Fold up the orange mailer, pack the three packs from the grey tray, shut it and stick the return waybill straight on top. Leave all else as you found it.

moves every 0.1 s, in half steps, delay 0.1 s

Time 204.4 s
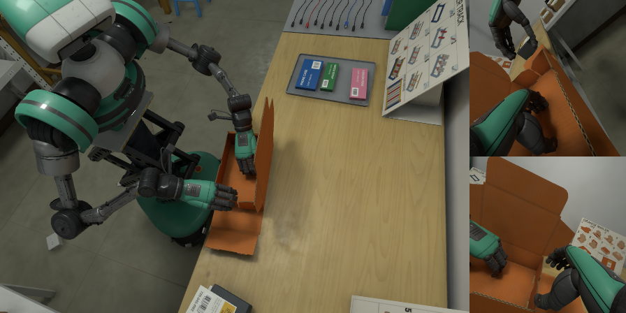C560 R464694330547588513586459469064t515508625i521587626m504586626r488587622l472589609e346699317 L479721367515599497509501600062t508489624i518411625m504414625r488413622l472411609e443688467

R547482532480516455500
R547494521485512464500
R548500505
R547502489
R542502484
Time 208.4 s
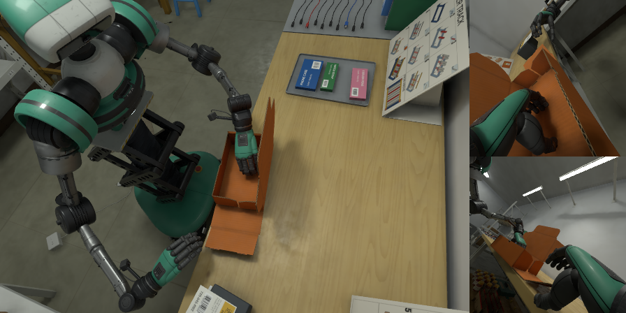C560 R439713294564553555543415531063t515508625i521586626m504586626r488587622l472589609e345697314 L479721367515599497509502600062t508489624i518411625m504414625r488413622l472411609e443688467

R573492512495496505500
R562482528493490503500
R546458537491486504500
R535436539489482504500
R531422539489480504500
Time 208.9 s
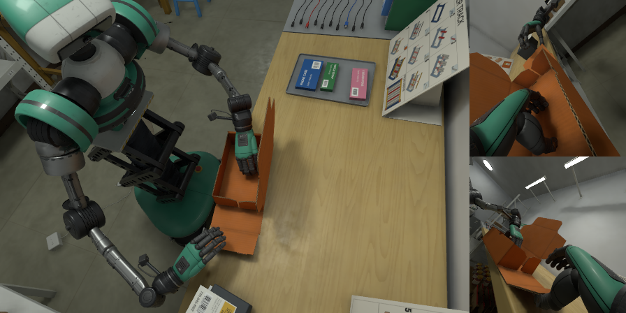C560 R453709298559558556544419538064t515507625i521586626m504586626r488587622l472589609e353696311 L479721367515599497509502600062t508489624i518411625m504414625r488413622l472411609e443688467

R533426539491480502500
R536432544494478499500
R539440550494476497500
R543448559497474495500
R545458564499474496500t500502500e558484495
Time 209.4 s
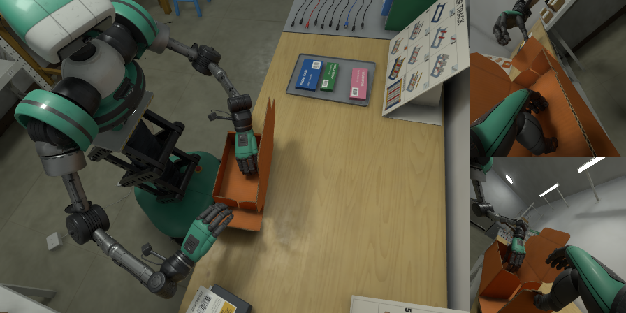C560 R461691309548563561536422552065t515506624i521586626m504586626r488587622l472589609e361691306 L479721367515599497509502600062t508489624i518412625m504414625r488413622l472411609e443688467

R541466571501472496500t500503500
R538474575501470496500
R534486576503470494500
R531498571505472495500
R524510564507478497500
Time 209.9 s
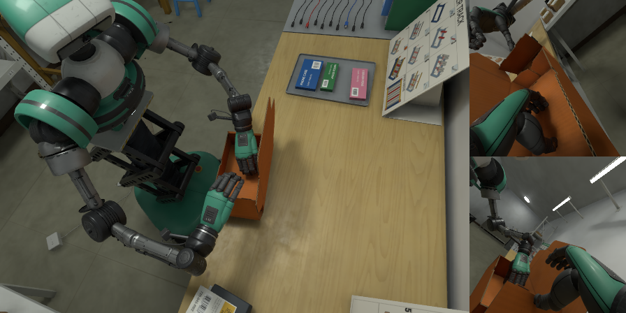C560 R469683329532561572518421559063t515507624i521586626m504586626r488587622l472589609e380688309 L479721367515599497509501600062t508489624i518411625m504414625r488413622l472411609e443688467

R522520555506486499500
R517536546
R513544537502498500500
R506534522
R505516507t499497500
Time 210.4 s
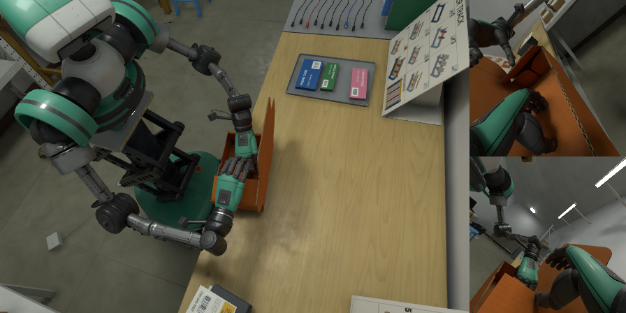C560 R473688341526559577512419558060t515511624i521586626m504586626r488587622l472589609e384690314 L479721367515599497509501600062t508489624i518411625m504414625r488413622l472411609e443688467

Rt499496500
hold
Rt500495500
Rt500494500
R500494488t500504500i500495500m500494500r500495500l500493500
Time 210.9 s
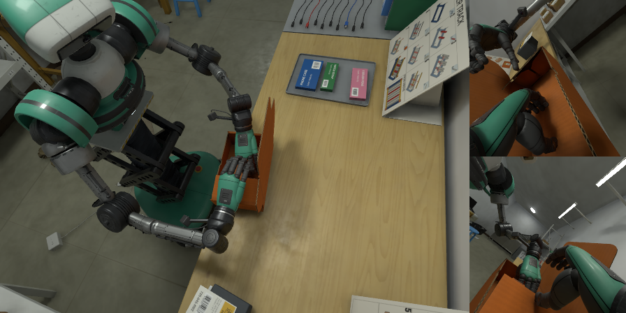C560 R473690342526559577512419558061t515510625i521586626m504586626r488587622l472589609e383691315 L479721367515599497509501600062t508489624i518411625m504414625r488413622l472411609e443688467

R496476467t500511500i500489500m500488500r500489500l500488500
R491470441i500489500m500487500r500488500l500488500
R488478424t500510500i500488500m500488500r500488500l500490500
R485496420t500503500i500494500m500494500r500495500l500495500
R487510422t500503500i500495500m500497500r500495500l500497500
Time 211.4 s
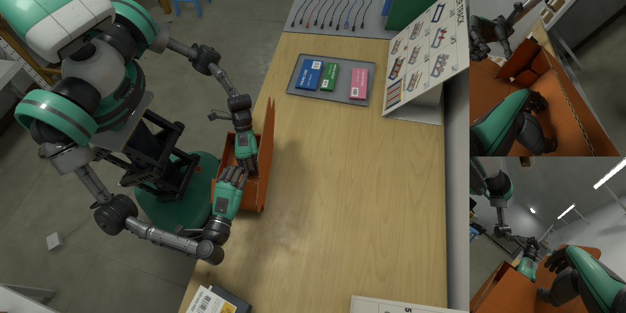C560 R471685332526559577512419558037t515521625i521573626m504572626r488574622l472574609e384688311 L479721367515599497509501600062t508489624i518411625m504414625r488413622l472411609e443688467

R487518422m500498499e509468475
R485518418498500500500t501509498i500494499m500496499l500499500e514462472
R483506407487500502500t502517495i500490497m500495498
R481490397472498507500t501500500i500501500m500501500
R485482411468500508500t499494502
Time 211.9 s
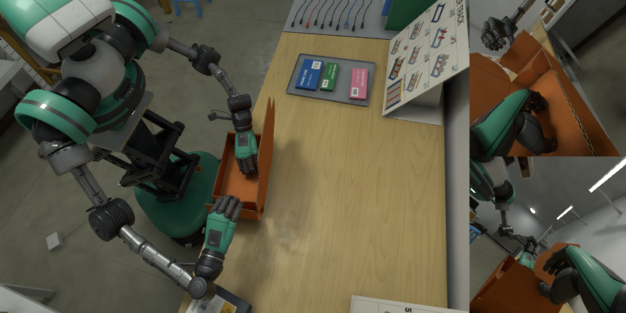C560 R467688312526560575512421560018t516531623i521563624m504565625r488569622l472571609e387679305 L479721367515599497509501600062t508489624i518411625m504414625r488413622l472411609e443688467

R493488450
R501500486493500503500
Rt500499500
hold
hold
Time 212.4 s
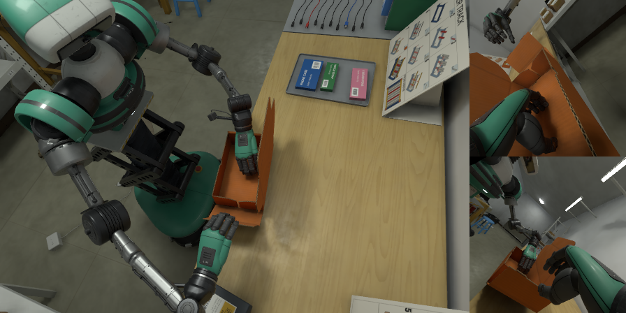C560 R464686299524571566514430570027t515526624i521568625m504568625r488569622l472571609e389670300 L479721367515599497509501600062t508489624i518411625m504414625r488413622l472411609e443688467

hold
R503528493
R503554484
R504568480
R503566484
R506562503
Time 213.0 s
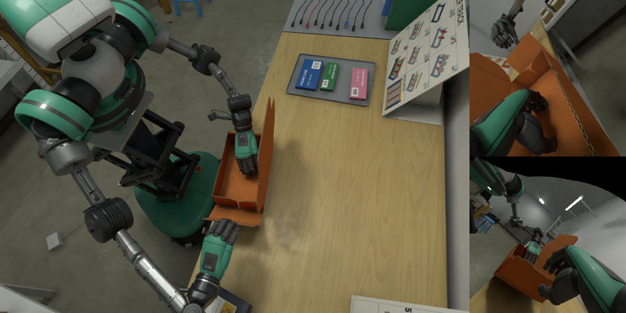C560 R464695297524571566514430570028t515525624i521568625m504568625r488569622l472571609e396666302 L479721367515599497509501600062t508489624i518412625m504414625r488413622l472411609e443688467

R510554524
R512530541e467552504
R514502552e447560498
R513482558e447554498
R514476562500500500500
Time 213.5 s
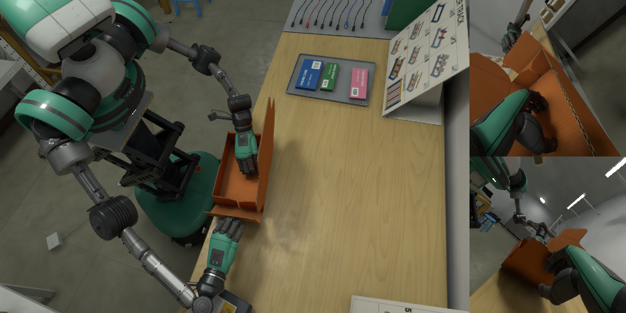C560 R466703303524572566514431571028t515525624i521568625m504568625r488569622l472571609e392672303 L479721367515599497509501600062t508490624i518412625m504414625r488413622l472411609e443688467

R516482564
R516492566500500500500
R516502564498500502500
R517506560491500502500
R517514548481500504500
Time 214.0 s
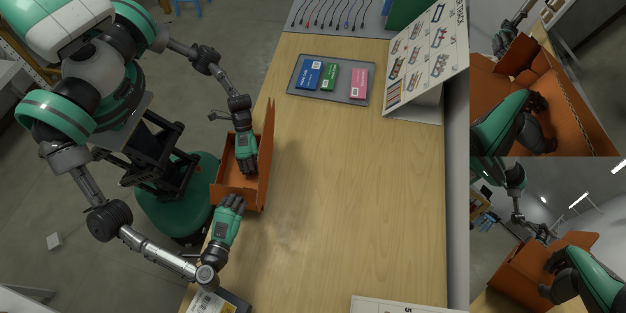C560 R469699320523572565514431571027t515525624i521568625m504568625r488569622l472571609e384682305 L479721367515599497509501600062t508489624i518411625m504414625r488413622l472411609e443688467

R515522536468500506500
R518528522460500508500
R524530513458500508500
R521536508457500510500i500499500
R513542509457500510500
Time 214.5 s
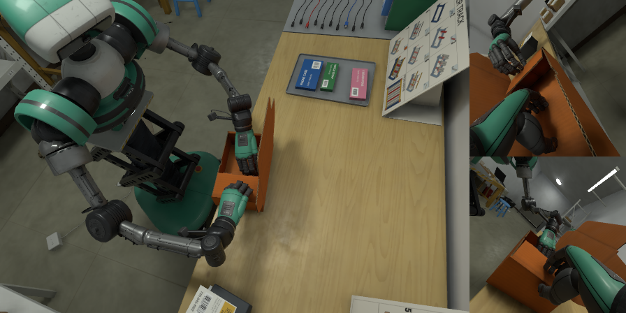C560 R472705327519588543517453587028t515525624i521570626m504568625r488569622l472571609e384682305 L479721367515599497509502600062t508489624i518411625m504414625r488413622l472411609e443688467

R507546507457502510500i500499500
R505546507460502508500i500499500
R504532503475500505500i500498500
R502516500489500502500
Rm500499500
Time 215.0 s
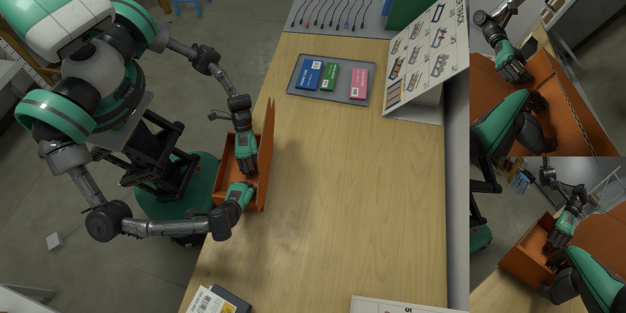C560 R474714328513598512519485597029t515525624i521569626m504569625r488569622l472571609e385680304 L479721367515599497509501600061t508489624i518411625m504414625r488413622l472411609e443688467

Ri500497499
Rm500499500
Rt500505500i500499500m500500501r500494500l500495500
Rm500501500
Rt500501500m500499500r500496500l500496500
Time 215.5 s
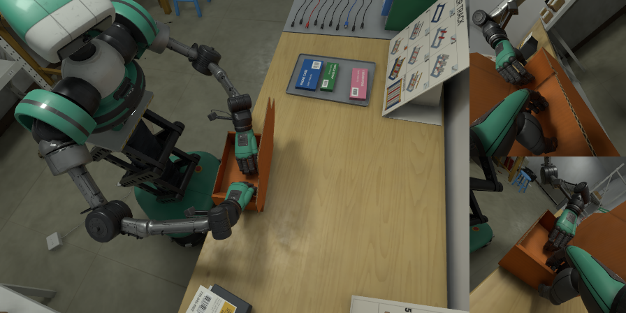C560 R474714329513598512519486597028t515526624i521569625m504569625r488567622l472570609e385680304 L479721367515599497509501600061t508489624i518411625m504414625r488413622l472411609e443688467

Rt501512496i500493498m500496498r500497499
R502502498t503524492i499486496m500493498r500495498
Rt504532487i499483494m500491497r501494498
R502500500r501494498
R502500500t504529488i500485495m500493498l500498500
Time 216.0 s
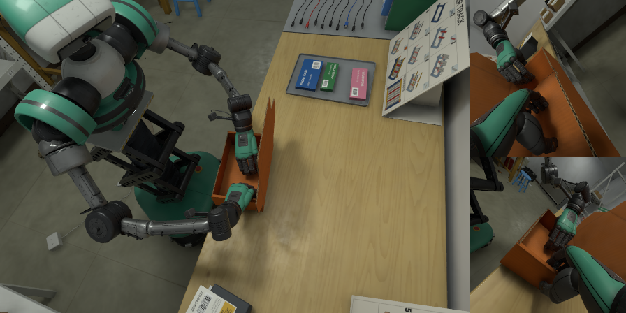C560 R474715328513598511519486597017t515532623i520564624m504565624r487564622l472566609e385680304 L479721367515599497510501600062t509490624i518412625m504414625r488413622l472411609e443688467

Ri500486496
R502498500
R502498500
R502496498
R502494498
R502492498
R502490498500500500500
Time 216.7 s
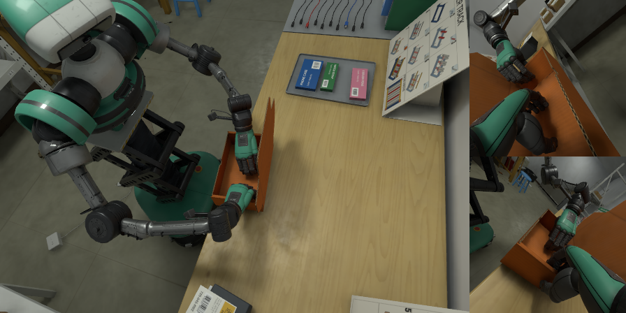C560 R473714327513598512519486597016t515533623i521564625m504564624r488563621l472564609e385680304 L479721367515599497510502600062t509490624i518412625m504414625r488413622l472411609e443688467

R502488498t503530487i499483494m501491497l500498500e500490492
R502486498
R502486498m500490497l500497500
R503486496
R503486496
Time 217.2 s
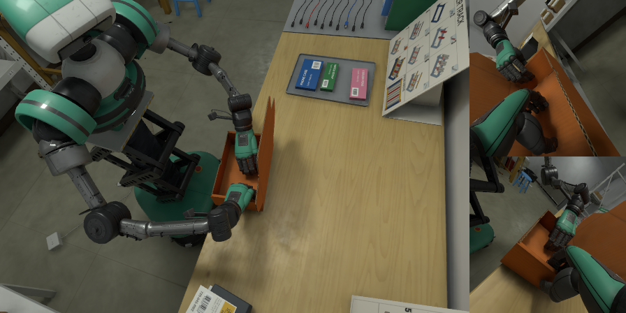C560 R473713327513599512519486597015t515533624i520563625m504564625r488563621l472561609e385679303 L479720367515599496510503599062t509490624i519412625m504414625r488413622l472411609e443688467

R503486496i500483494m501490496l501498500
R503486496t503530487i500482494m501489496
R503486494
R503486494
R502486492
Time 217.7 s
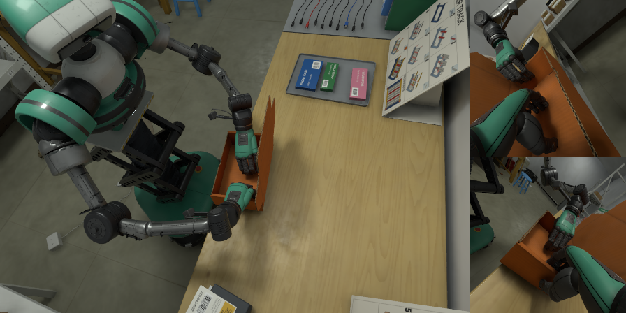C560 R473712327513599512518486597014t516534624i522563625m504563626r488563621l472561610e385678303 L479720367515599495510504599062t509490624i519412624m504414625r488413622l472411609e443688467

Rt503531486i498481493m500488494l500497499
hold
hold
R503488494
Rt502528487m501491497l501497499
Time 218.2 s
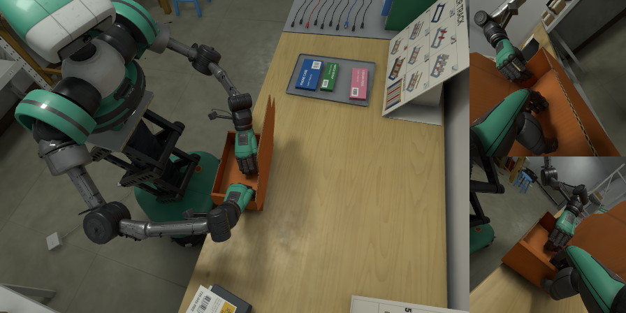C560 R473712326513599511519486597004t516538623i520557624m504558623r488560620l472560609e385678303 L479720367515599495510504599062t509490624i519412624m504414625r488413622l472411609e443688467

hold
hold
Rt502528487i501486495m500491496
R502492498
R502498498
R502504498498502500500
